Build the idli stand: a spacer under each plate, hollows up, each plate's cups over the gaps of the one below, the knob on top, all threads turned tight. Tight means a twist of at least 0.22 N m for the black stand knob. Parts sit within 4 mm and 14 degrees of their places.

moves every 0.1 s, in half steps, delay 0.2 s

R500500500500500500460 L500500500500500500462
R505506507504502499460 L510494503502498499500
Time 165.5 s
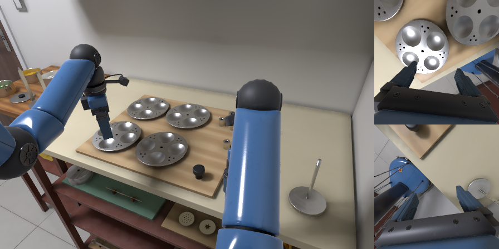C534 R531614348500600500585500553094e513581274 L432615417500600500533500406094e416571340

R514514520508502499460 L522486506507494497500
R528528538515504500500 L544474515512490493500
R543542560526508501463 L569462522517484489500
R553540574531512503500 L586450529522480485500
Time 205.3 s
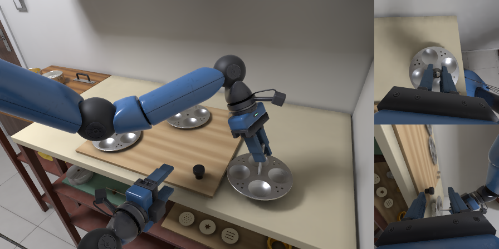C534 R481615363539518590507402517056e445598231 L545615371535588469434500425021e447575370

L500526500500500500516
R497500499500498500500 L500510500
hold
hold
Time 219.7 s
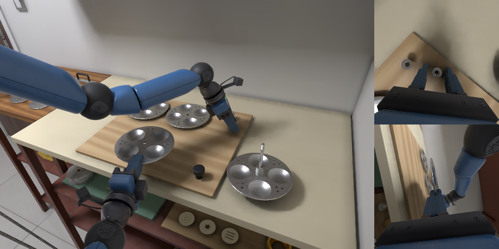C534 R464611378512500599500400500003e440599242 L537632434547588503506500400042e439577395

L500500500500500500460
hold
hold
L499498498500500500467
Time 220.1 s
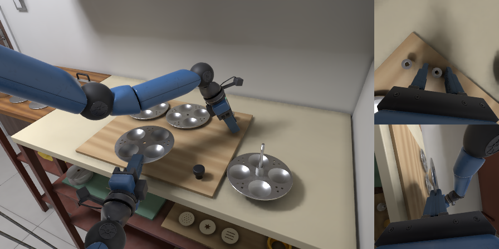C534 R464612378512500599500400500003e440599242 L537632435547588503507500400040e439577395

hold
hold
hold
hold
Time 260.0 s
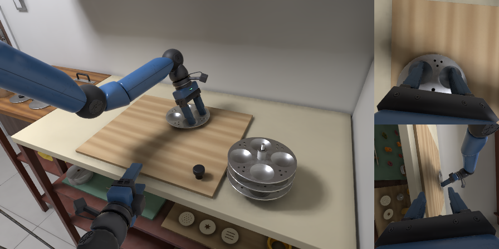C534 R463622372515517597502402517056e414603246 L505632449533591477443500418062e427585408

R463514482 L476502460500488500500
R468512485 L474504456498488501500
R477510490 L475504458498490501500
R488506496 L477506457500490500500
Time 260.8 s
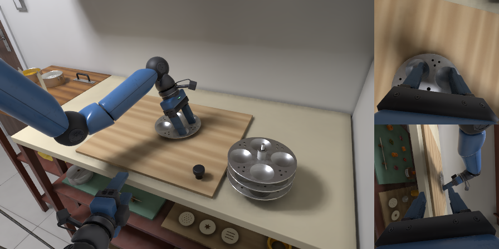C534 R454625368515517597502401517056e415601238 L495631433537591483458500409063e414598393

L477506457500488500500
L475508458500488500500
L476508460500488500500
L476506460502488499500
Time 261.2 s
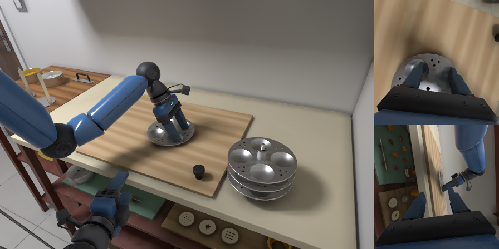C534 R454625368515517597502401517056e415601238 L488631423538591486467499406063e407602386

L476506460503490501500
L478508459501490502500
L478506461500488500500
L476506460502488499500
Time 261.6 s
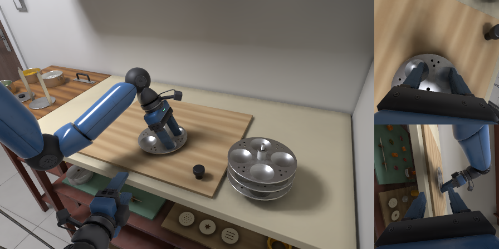C534 R454625368515517597502401517056e415601238 L484631416539591489474499403063e400605379

L476506460502488499500
L476506460503488501500
L476506460503488501500
L476506460500488500500
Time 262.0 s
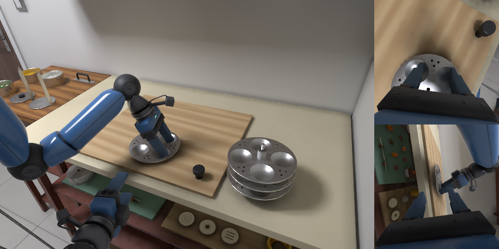C534 R454625368515517597502401517056e415601238 L478631406540591493484499401062e392607372

L477506462500490500500
L478506461503490501500
L476506460503488501500
L478506466501490502500
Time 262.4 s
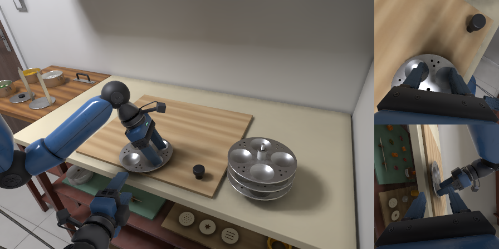C534 R454625368515517597502401517056e415601238 L473631399541591496492499400062e383607367

L483506472500492500500
L492506484
hold
L499506498501500502500
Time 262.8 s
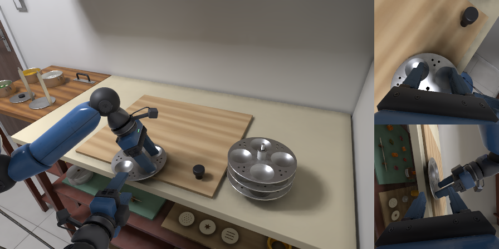C534 R454625368515517597502401517056e415601238 L469631393541591498497499400062e377607364

hold
hold
R499498513 L499490498
R499500526501500502500 L503472497500500500492
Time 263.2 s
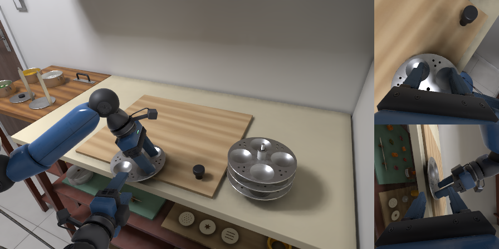C534 R454625368515517597502401517056e415601238 L469631393541591499497500400062e377607364

R499500537 L523450493499506498500
R501500540 L545440484501512497500
R502500538 L573454473500520496500
R503504531 L593472468498526494500
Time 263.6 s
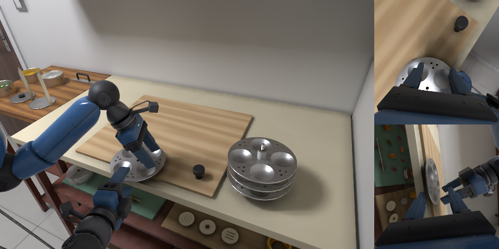C534 R454625375514517598503401517056e419604244 L474622391541591497493500400060e384607367

R504502526 L598480464498528494500
R502502523500500500460 L590482467500526494500
R501500513500500500460 L567486474500520494500
R499500503500500500460 L541490484499512496500
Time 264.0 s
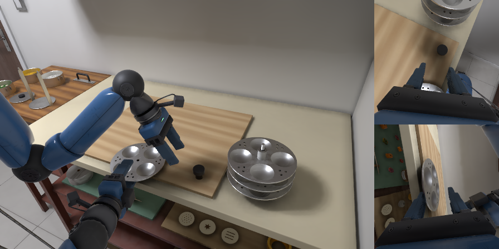C534 R455626382514517597503401517056e421605249 L494617383543589488473500404054e402605372

L519494493
L506498498499502498500
R500498500500500500460
R500498500500500500471
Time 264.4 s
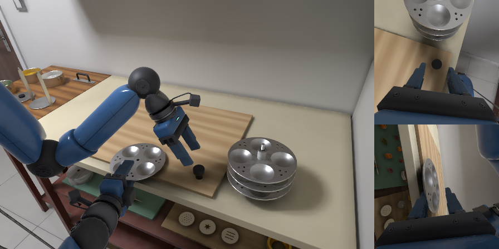C534 R455626382514517597503401517022e421605250 L500616381544588485468500405054e407604373

hold
R500500500
hold
hold
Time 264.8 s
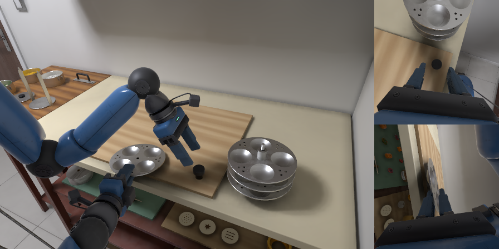C534 R455626382514517597503401517003e421605250 L500616381544588485468500405054e407604373

hold
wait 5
R498496501
hold
hold
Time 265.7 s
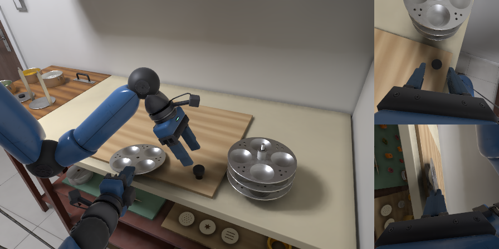C534 R455626382514517597503402517003e421605250 L500616381544588485468500405054e407604373

hold
R500484500506500498500 L505514496
R500466500512500497500 L512530493
R500450500516500498500 L518542491
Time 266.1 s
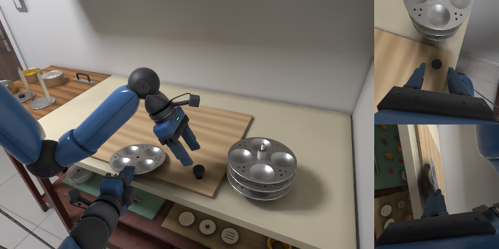C534 R455625382514516598503401516003e421605249 L500617381544588485468500405054e407604373

R498440501520500496500 L522546489
R498446501518500497500 L515540494
R500458500514500499500 L507528497
R500476500 L502514499
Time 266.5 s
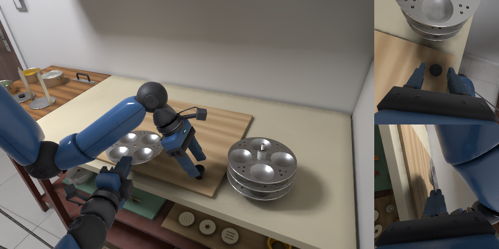C534 R455614382515503599501400503003e421605248 L504626379544588485468500405054e406605372

R498490501 L500504500
hold
L500500500500500500460
L500498500500500500460
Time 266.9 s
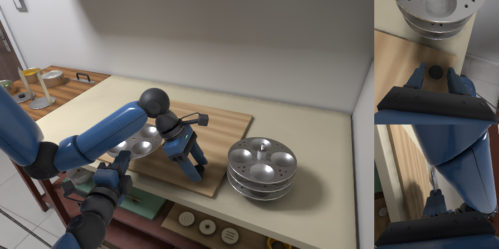C534 R455611382515500599500400500003e421605248 L505628379544588485468500405054e405605372

L500498500500500500460
L499498498500500500460
L499500498500500500467
hold
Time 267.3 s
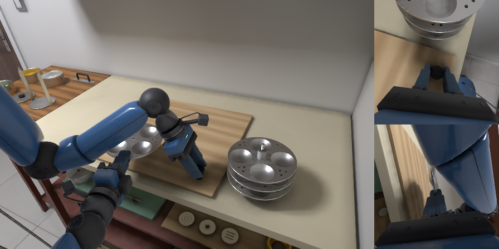C534 R455611382515500599500400500003e421605248 L505628379544588485468500405032e405605372

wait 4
R512492497502498499500 L498484501
R529488493502494499500 L496464501
R550480485502490499500 L499436503499500496500
R569474479502486499500 L504416500497500493500
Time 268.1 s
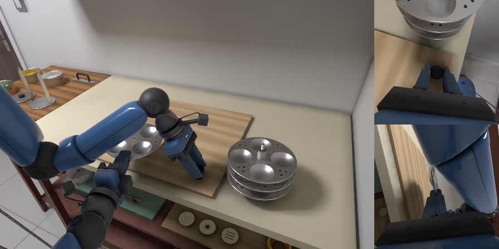C534 R457610381513500599500400500003e419605249 L504626379544588485468500405032e406605372

R581470477501484502500 L514402499497502486500
R587470475501484502500 L527396498495502481500
R589470474500486500500 L533394496491502478500
R592470472502488499500 L533394496491502478500
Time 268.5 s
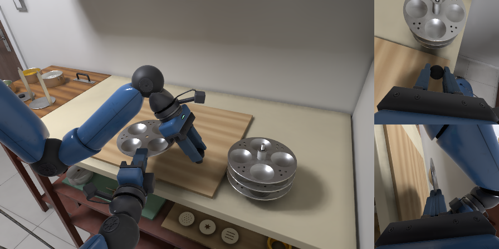C534 R472605376502500600501400500003e419607260 L506607379551584483467500406032e413602374

R592474472502492499500 L532394494493502477500
R593476474 L530394495493502477500
R595478474500504500500 L533394496492502480500
R597480473500508500500 L536400494493502481500
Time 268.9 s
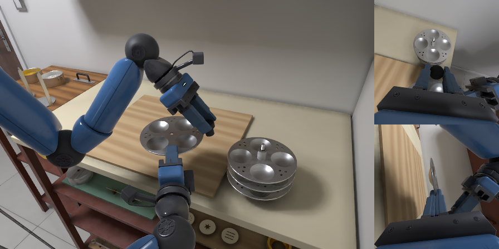C534 R493599370493499600500400499003e430607270 L513584377564573477466500406032e423598378

R599484474500514500500 L551434493498500494500
R601486473500518500500 L562478493504498511500
R602488471502522499500 L556526495509498524500
R602490471502522499500 L544560498512498530500
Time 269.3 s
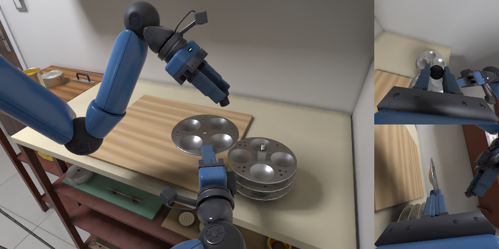C534 R517595362503500600500400500003e442606274 L525566376568569475466500406032e437589380

R594492476500522500500 L532572498511498532500
R581498481500520500500 L526568501510498531500
R547512494 L519550499509498522500
R517520506502504499500 L513530499505498513500
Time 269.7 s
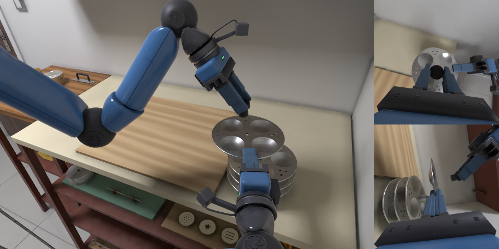C534 R538594357518500598500400500003e451604276 L534581375550585482467499406032e445584377

R501514508 L506512500502498506500
R497504503 L500502500
hold
hold
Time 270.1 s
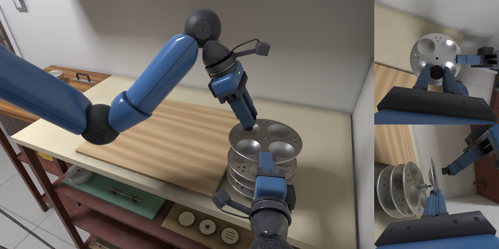C534 R540597357520499598500400499003e452604276 L536585375544588485468500405032e446582376

hold
hold
hold
R499504498
R499512498
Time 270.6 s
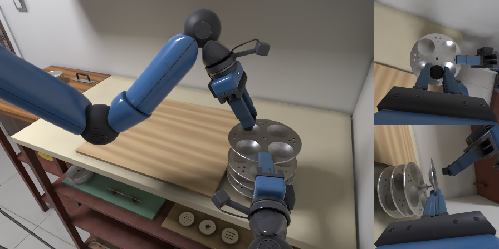C534 R540597357520499598500400499003e452604276 L535585375545588485468500405032e446582376

R499516498
R499516498
R500516500
R500516500
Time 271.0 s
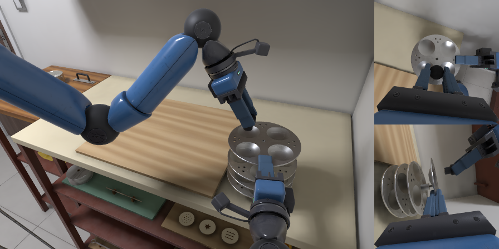C534 R540600357520499598500400499003e452604276 L535585375545588485468500405032e446582376

R498516501
R498514501500500500514
R500508500
hold
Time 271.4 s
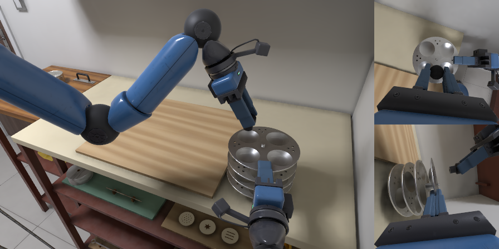C534 R540604357520500598500400500003e452604276 L535585375545588485468500405032e446582376

R499498498
hold
hold
hold
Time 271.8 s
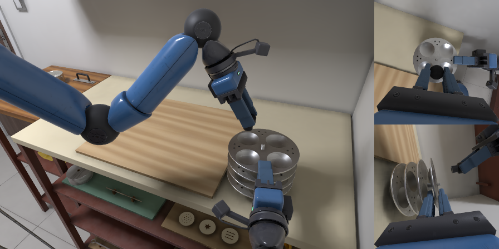C534 R540604357520499598500400499017e452604276 L535585375545588485468500405032e446582376

hold
R496500491 L507506497
R494500479 L519514493
R493500466 L532522488
R493498460 L538528487
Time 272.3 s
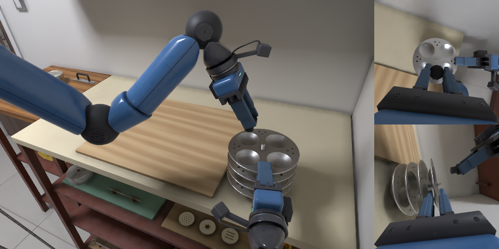C534 R540605354520500598500400500017e451604275 L538587374544588485468500405032e447582375

R494498464 L532528489
R496500474 L522528491
R497498486 L511524496
L503520501
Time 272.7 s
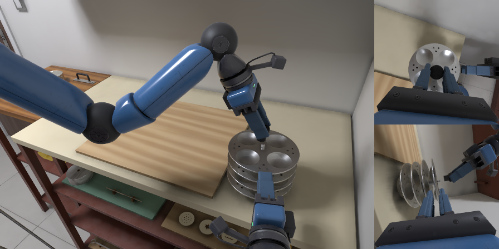C534 R539605347520499598500400499017e448605273 L544593372544588485468500405032e449580374

L499516503
L498512501500502500517
hold
R500500500
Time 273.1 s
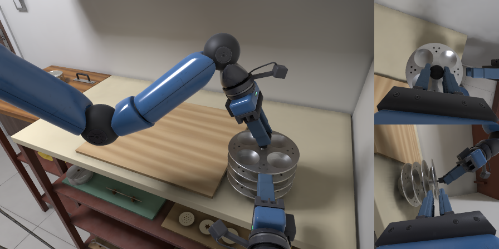C534 R538604347520499598500400499017e448605273 L545597372544588484467500405032e447581374

hold
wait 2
L500500500
hold
hold
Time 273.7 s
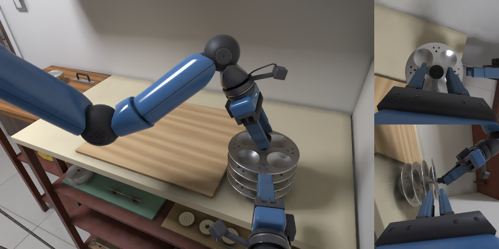C534 R538604347520499598500400499017e448605273 L545597372544588484467500406049e447581374

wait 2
R500500500e500492500 Le497496499
R500502500e500484500 Le493490498
Re500476500 L500502500e490484497
Re500470500 Le489480498
Re503464501 Le489476498
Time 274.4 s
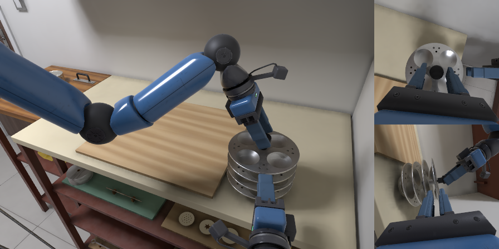C534 R538605347520499598500400499017e448602273 L545597372544588484467500406049e447579374

Re503462501 Le489474498
Re504460500 Le489472498
Re505460502 Le489472498
Re507462502 Le489474498
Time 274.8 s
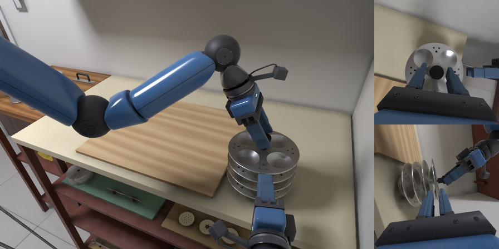C534 R538605347520499598500400499017e449594273 L545597372544588484467500406049e444573373

R500498500e505466502 Le490476497
Re504470500 L497498499e493478498
Re504478500 Le495484498
L500498500
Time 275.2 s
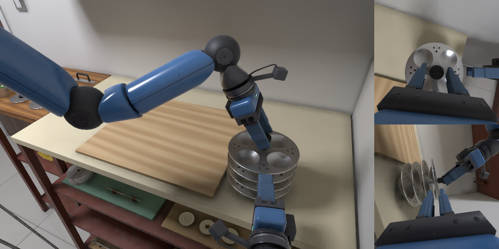C534 R538605347520499598500400499017e451586273 L545597372544588484467500406049e442568373

hold
hold
hold
L498484501500500500505
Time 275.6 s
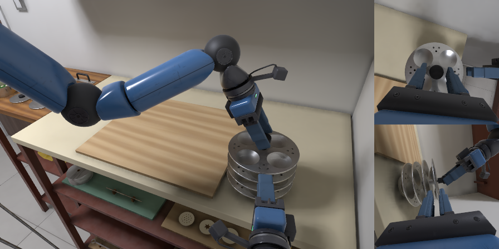C534 R538605347520499598500400499017e451585274 L545597372544588484467500406049e442567373

R497498499 L498470501501498504500
L498474501505496513500
L497486499507494523500
L498494501510492531500
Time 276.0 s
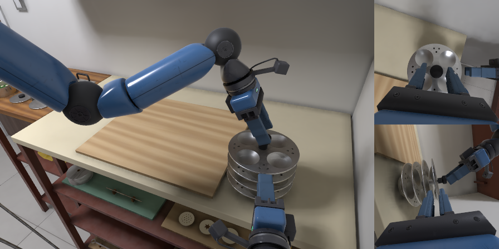C534 R538604347520499598500400499017e451585273 L544593372541590487468500405050e445564373

L498496501511492534500
L497498499509492535500
L496498501509492533500
L496506500507492529500
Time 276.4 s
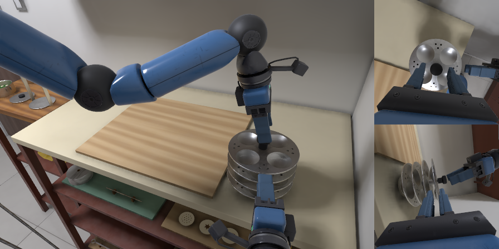C534 R538605347520499598500400499017e451585273 L544593372515599497475500403054e456553371

L496516500505494524500
L496526501503496514500
L498528501
L500518500
